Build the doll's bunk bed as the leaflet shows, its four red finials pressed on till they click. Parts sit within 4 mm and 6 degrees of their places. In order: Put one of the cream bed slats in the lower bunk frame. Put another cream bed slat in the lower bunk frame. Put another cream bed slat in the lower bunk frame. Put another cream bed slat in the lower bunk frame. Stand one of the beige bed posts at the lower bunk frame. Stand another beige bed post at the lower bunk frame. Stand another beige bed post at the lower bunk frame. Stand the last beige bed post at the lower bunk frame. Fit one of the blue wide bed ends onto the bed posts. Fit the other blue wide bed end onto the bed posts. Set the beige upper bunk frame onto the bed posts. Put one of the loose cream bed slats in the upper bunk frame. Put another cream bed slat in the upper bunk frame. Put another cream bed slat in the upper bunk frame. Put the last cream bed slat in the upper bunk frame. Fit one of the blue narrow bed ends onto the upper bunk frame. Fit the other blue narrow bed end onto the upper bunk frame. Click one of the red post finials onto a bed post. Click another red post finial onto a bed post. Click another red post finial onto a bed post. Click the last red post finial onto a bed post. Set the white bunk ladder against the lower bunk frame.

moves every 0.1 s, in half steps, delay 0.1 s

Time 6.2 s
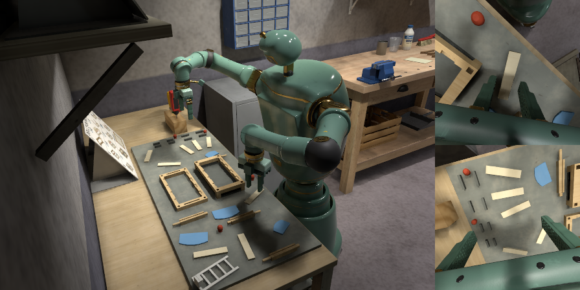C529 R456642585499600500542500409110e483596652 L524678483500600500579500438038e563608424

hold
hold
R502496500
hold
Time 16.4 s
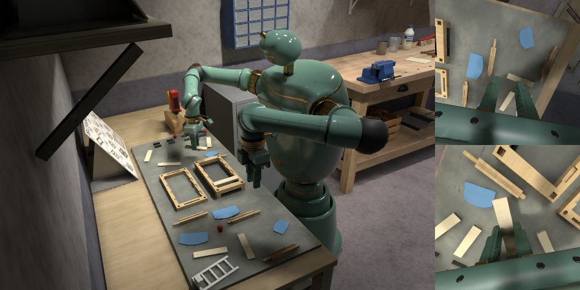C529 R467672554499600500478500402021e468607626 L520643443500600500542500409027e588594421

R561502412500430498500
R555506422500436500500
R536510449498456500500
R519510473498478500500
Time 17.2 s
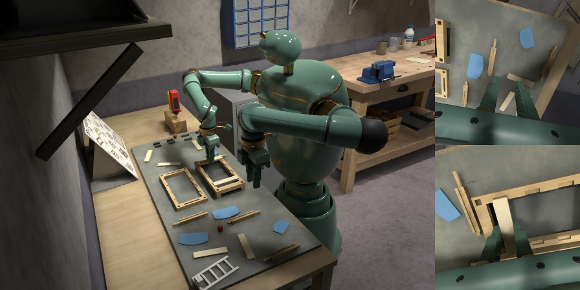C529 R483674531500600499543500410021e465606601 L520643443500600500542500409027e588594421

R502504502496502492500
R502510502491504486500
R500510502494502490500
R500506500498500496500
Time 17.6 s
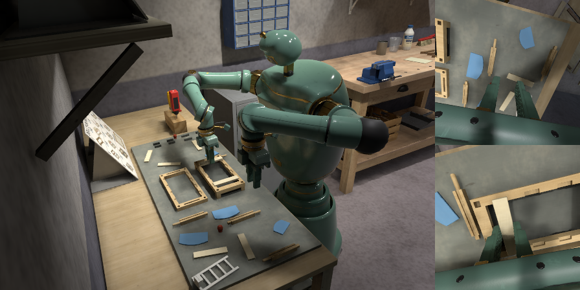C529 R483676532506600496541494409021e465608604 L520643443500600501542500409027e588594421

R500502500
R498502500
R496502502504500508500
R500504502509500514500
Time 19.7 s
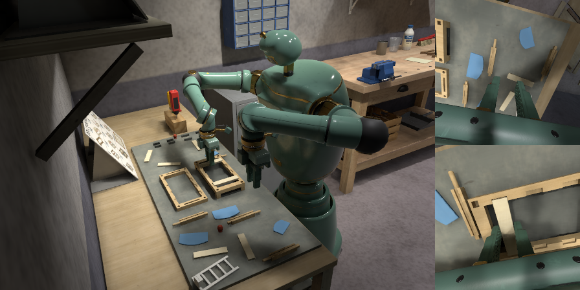C529 R483677531500600499542499409034e465608601 L520643443500600500542500409027e588594421

R498486504500502500500
R492478504500504500500
R468478509500510500500
R439482518500518500500
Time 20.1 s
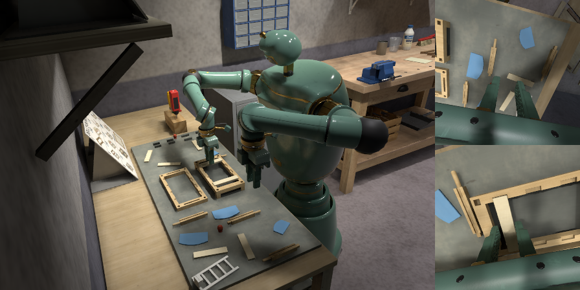C529 R482675532500600500540499408027e465606602 L520643443500600500542500409027e588594421

R411494529500526500500
R391502534502530500500
R385506536502532502500
R385508536500532502500
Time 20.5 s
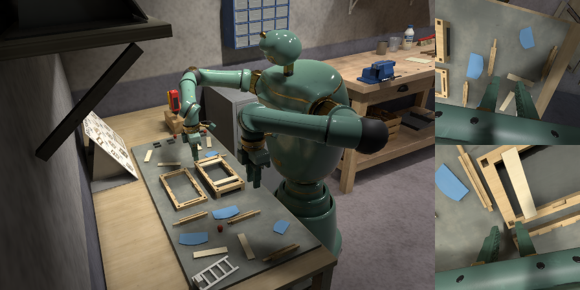C529 R464673537501600500523500403027e465606609 L520643443500600500542500409027e588594421

R393510534500530502500
R405512530502526502500
R437514520502518502500
R468514509500510502500
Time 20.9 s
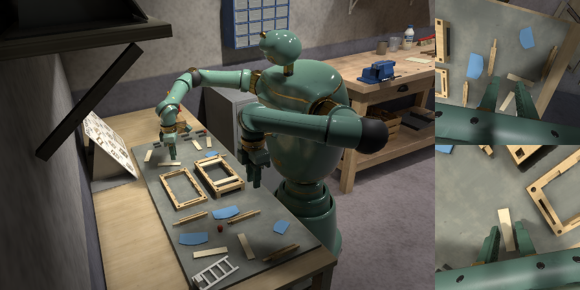C529 R440675544501600500500500400027e465608612 L520643443500600500542500409027e588594421

R488508504
hold
hold
R502500498500500500511
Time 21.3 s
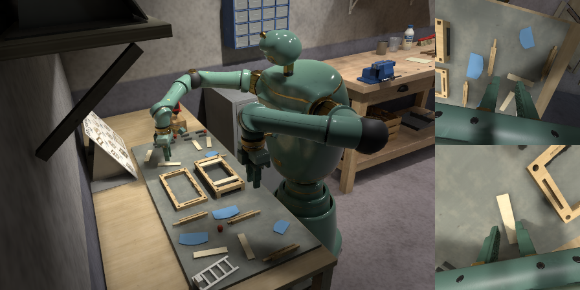C529 R435677546500600500496500400027e465609611 L520643443500600500542500409027e588594421

R502512496
R502526494498498502500
R500530496
R500526500500500500500
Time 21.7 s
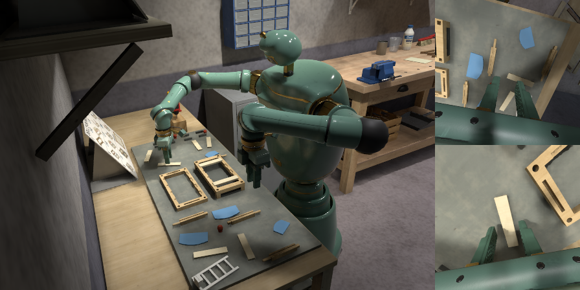C529 R436680545500600500497500400038e464611611 L520643443500600501542500409027e588594421

R502520502
R502512500
hold
hold
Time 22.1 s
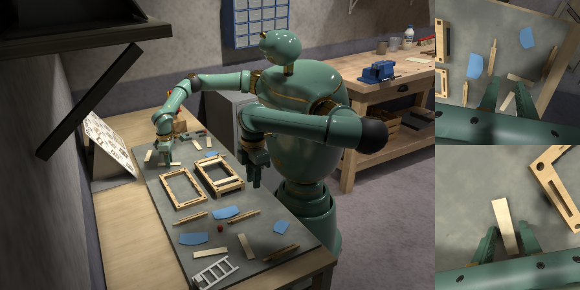C529 R436685545500600500496500400038e464614610 L520643443500600500542500409027e588594421

hold
R500500500500500500462
hold
hold
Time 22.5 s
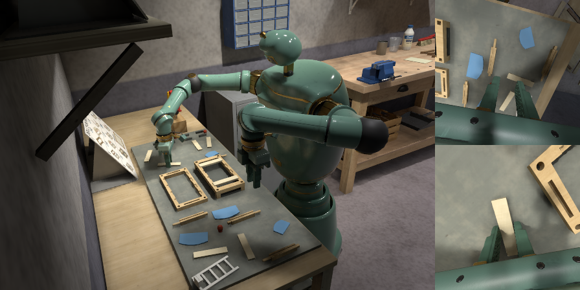C529 R435685544500600500496500400021e464614610 L520643443500600500542500409027e588594421

R502498502
R502492502
R502480500
R512468494500496500500
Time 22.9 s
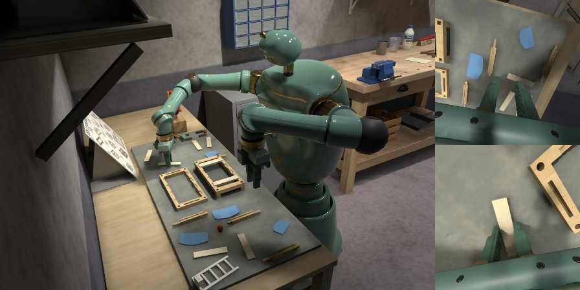C529 R436684545500600500496500400021e464613610 L520643443500600500542500409027e588594421

R531456485500492500500
R557452474500486500500
R583458461500478500500
R598470454500474500500
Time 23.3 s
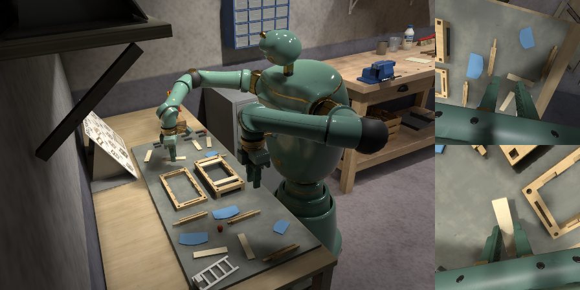C529 R445675540499600499505500400021e465608610 L520643443500600500542500409027e588594421

R604484452500474498500
R608494452500474498500
R606498450500474498500
R604500450500474498500
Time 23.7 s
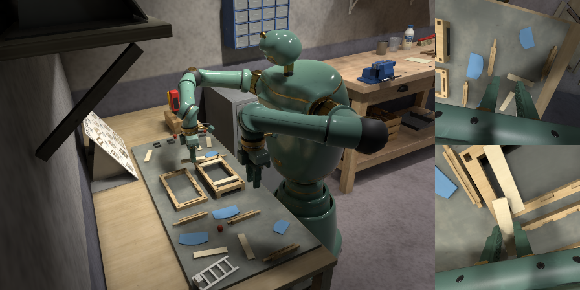C529 R468672530499600500525500403021e465605603 L520643443500600500542500409027e588594421

R598504454500476498500
R577506465500482500500
R547510478500488500500
R524510491
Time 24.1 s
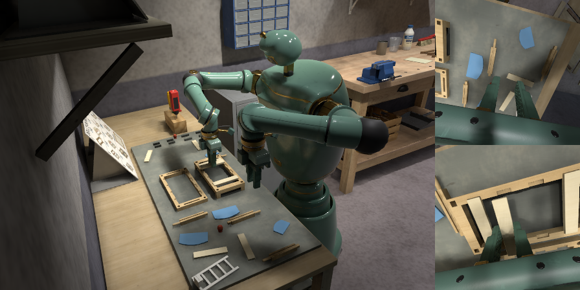C529 R487673521499600501540501408021e467605591 L520643443500600500542500409027e588594421

hold
R500500500
hold
hold
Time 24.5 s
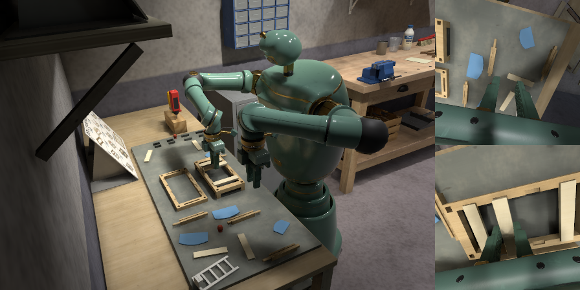C529 R488675520500600500541500409021e467606589 L520643443500600500542500409027e588594421

R502502500494500492500
R502506500487500486500
R502508502492500488500
R502506502
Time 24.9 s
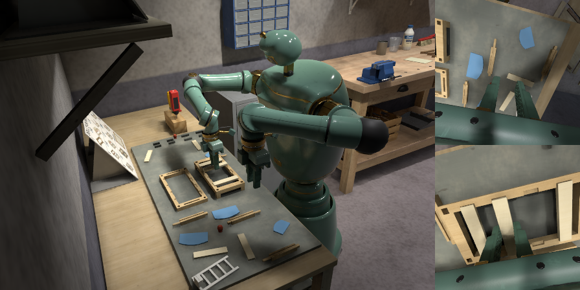C529 R488676520506600495541493409021e466608592 L520643443500600501542500409027e588594421

R500502500
R496502502500500502500
R496504502504500508500
R500504500509500514500
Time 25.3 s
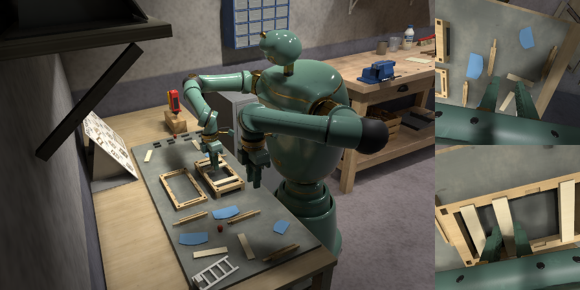C529 R488677520506600495541493409021e466610593 L520643443500600500542500409027e588594421

R502504498506500510500
R502504500
hold
hold
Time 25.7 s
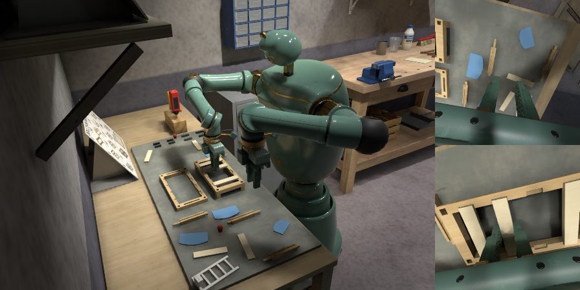C529 R488678520500600499542499409021e466608589 L520643443500600500542500409027e588594421

hold
R502500500502500500515 L500498500500500500511
hold
hold
L502500502
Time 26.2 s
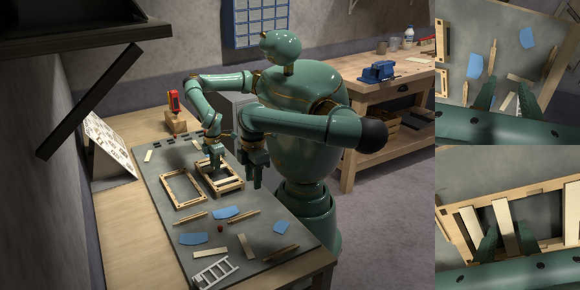C529 R488678520500600500542500409036e467608588 L519643443500600501541500409038e588593421

R500492502498500500500 L500506498500492500500
R500482502 L496516488500478500500
R493470514 L491532476500458500500
R481458535 L487550464498436500500
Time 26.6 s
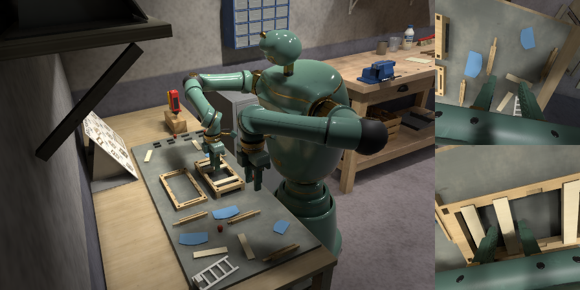C529 R488676520500600499542499409036e467607589 L519645442500600501548500413038e588594421

R470452559e493476574 L484560459498424500500
R461452582 L484562457500420502500
R454452596 L484564457500416502500
R452454598 L484564457498416502500
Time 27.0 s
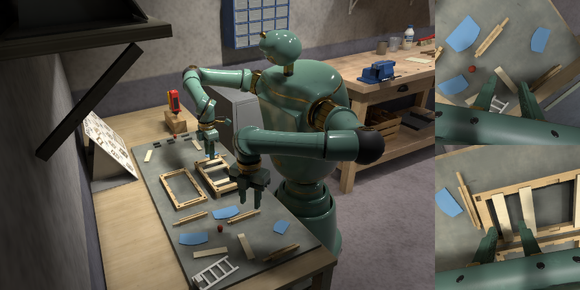C529 R482666533500600499542499409036e466601604 L516658433501600500587500451038e586601419

R452454598 L484564457498420502500
R452454598 L484564459500424502500
R454454598 L489554468500442502500
R452454600 L493538482498466502500
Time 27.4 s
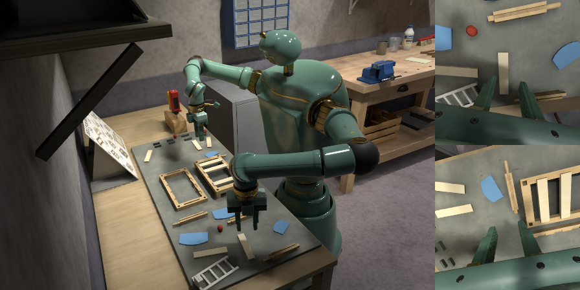C529 R471656554500600498542498409036e470597628 L512672423500600500599500510038e583608418

R452454600504500500500 L496522492498484500500
R454456596
R457462584
R470472559 L502498502500500502500
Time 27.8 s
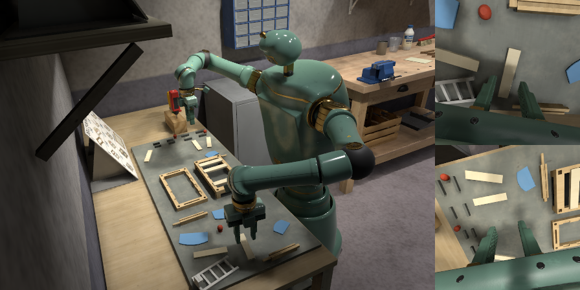C529 R460646575500600499542499409036e479595646 L511678421501600500596499527038e582611418

R483482537
R493492516
hold
hold
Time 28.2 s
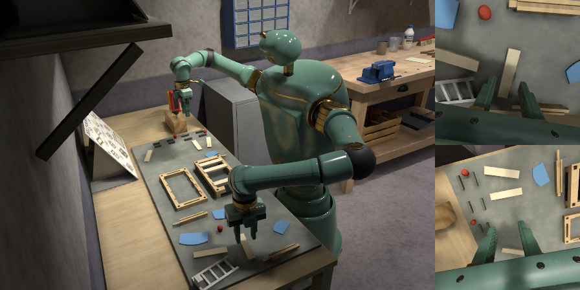C529 R456642584500600499542499409036e483595652 L511678421500600500596500527038e582611418

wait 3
L500498500
hold
hold
L502512502
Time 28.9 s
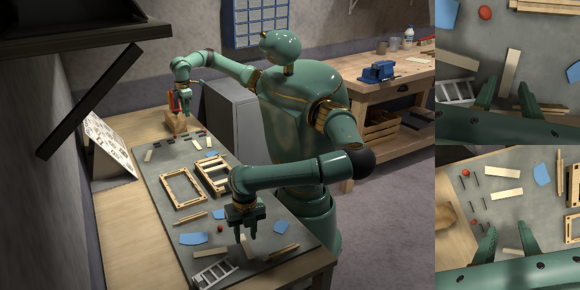C529 R456642584500600500542500409036e483595651 L511678421500600500596500527038e582611418

L502528504
L502532504
L500530502
L500520500
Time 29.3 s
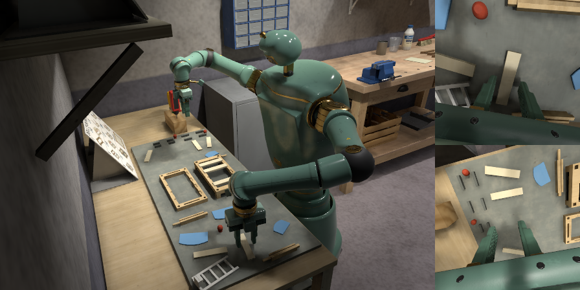C529 R456642584500600500542500409036e483595651 L512684421500600500596500527038e582613418

L502512500
hold
hold
L500500500
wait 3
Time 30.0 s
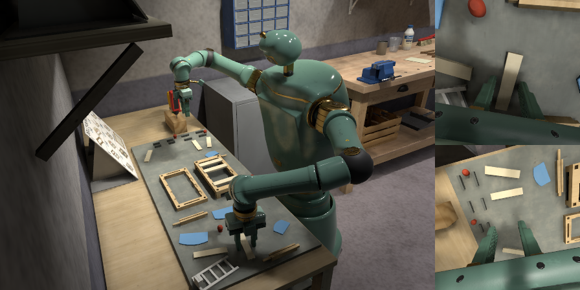C529 R456642584500600500542500409036e483595651 L511686421500600500596500527038e581614418

L502498500502500500462
hold
hold
hold
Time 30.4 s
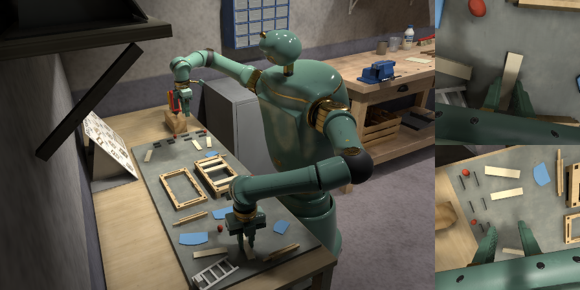C529 R456642584500600500542500409036e483595651 L512686421500600501596500527021e581614418

L500492502
L500480502
L497468516498508500500e494478502
L491458540498520500500
L487458571500532498500
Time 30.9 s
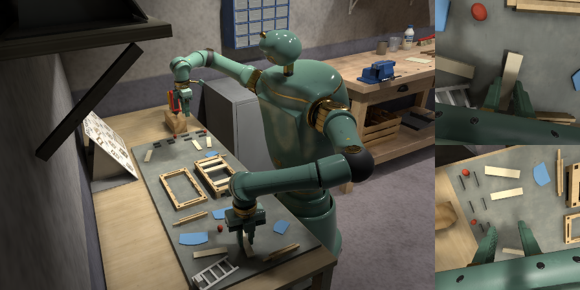C529 R456642584500600500542500409036e483595651 L511683423500600500597500524021e581612418

L480464597502546498500
L476472613500554500500
L476480617500554500500
L476486619502554500500
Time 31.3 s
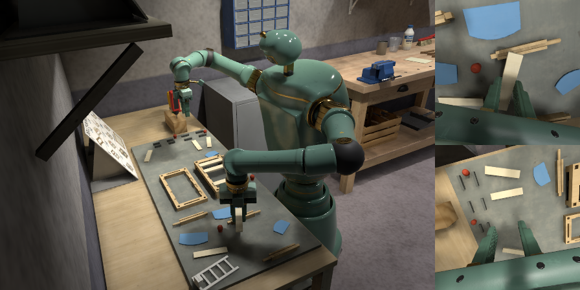C529 R456642584500600500542500409036e483595651 L507675442500600500600500492021e574607420

L474492621502556500500
L476498621502556500500
L477500623502556500500
L475500623502556500500
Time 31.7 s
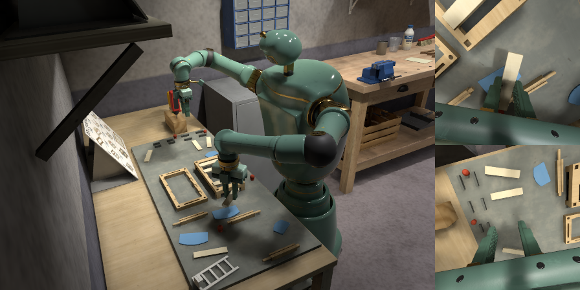C529 R456642584500600500542500409036e483595651 L501673469501600500588499452021e558604427

L474498621502554502500
L476500617502552502500
R502500500 L476504613502552500500
L481506589502540500500
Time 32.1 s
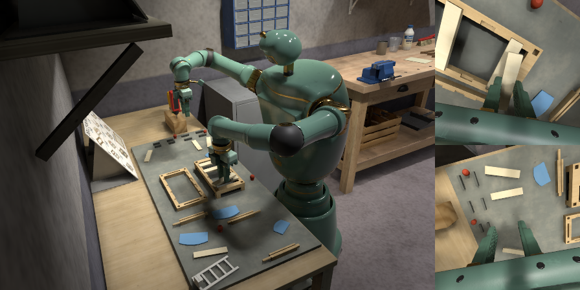C529 R456642584500600500542500409036e483595651 L496673495500600500560500420021e539603440

L488510554502524502500
L495510524502512502500
L498504508
hold
